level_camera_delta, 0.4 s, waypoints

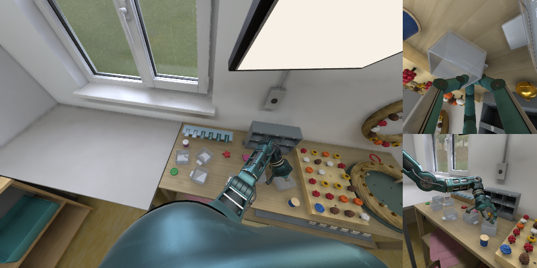R 437 718 305, 55 83 11, -20 0 98, 2, tips 0 -10 153, 8 4 151, -7 4 152. Base. Camera 765, 0 78 62, 100 0 0

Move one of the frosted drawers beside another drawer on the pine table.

R497481497500498500509t500521488i480489486m522487484 B500500500
